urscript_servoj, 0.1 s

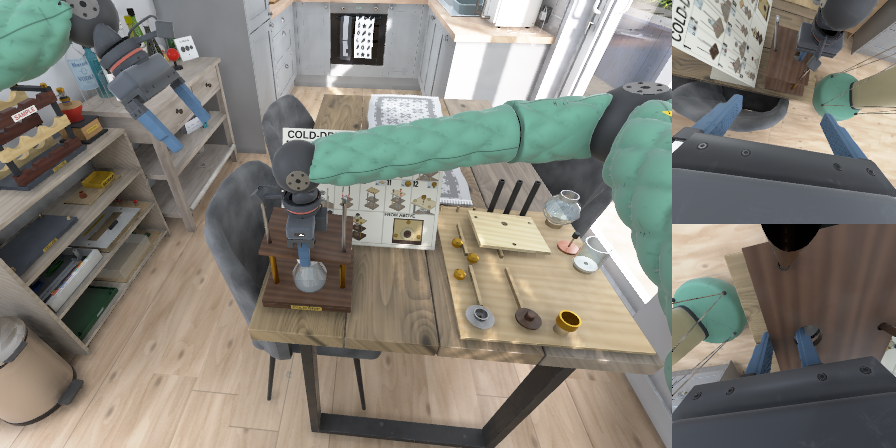R joints 92 30 -100 117 86 -81 5, 628 10 147, 1 0 -100, 99 -13 1, 31. L joints 90 55 -76 105 118 -83 -49, 737 205 379, -10 -52 -85, -98 19 0, 110. Torso joints 640. Base. Camera 148 -5 647, 75 -7 -66, -9 -100 0
servoj([1.6055, 0.5261, -1.7469, 2.0496, 1.5086, -1.4156, 0.0862]) # right
rq_move(182) # right
servoj([1.5733, 0.9550, -1.3186, 1.8354, 2.0570, -1.4435, -0.8478]) # left
rq_move(0) # left
set_torso([0.640])
set_base([0.000, 0.000, 0.0000])

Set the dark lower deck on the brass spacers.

servoj([1.5970, 0.5254, -1.7515, 2.0484, 1.4969, -1.4108, 0.0878]) # right
rq_move(255) # right
set_base([0.000, 0.000, 0.0002])
